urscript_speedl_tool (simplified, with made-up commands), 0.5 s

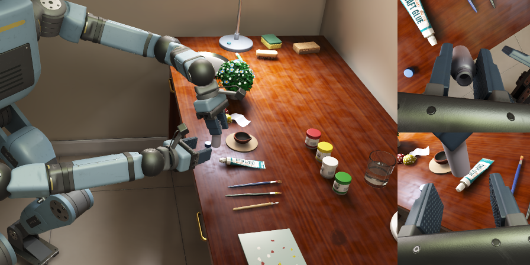R 55 888 1194, 78 14 61, 62 -1 -79, 56. L 107 840 1238, 35 91 -24, -56 0 -83, 27. Camera 1014, 3 57 82, 100 -6 0

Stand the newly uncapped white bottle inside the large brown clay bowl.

right: speedl(in_tool([0.000, 0.001, -0.140, 0.01, 0.00, 0.00]), a=5)
right: rq_move(103)
left: speedl(in_tool([-0.023, -0.236, 0.016, 0.11, 0.00, -0.23]), a=5)
left: rq_move(198)
